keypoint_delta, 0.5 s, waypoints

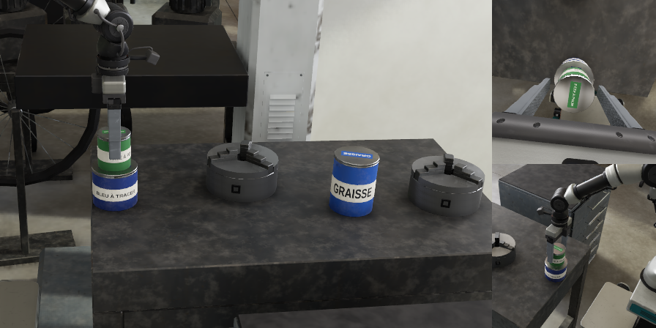R -249 754 1651, 0 100 0, 17 0 -99, 100. Camera 900, 2 43 90, 100 -6 0

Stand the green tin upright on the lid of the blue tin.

R500443500501500500501500500
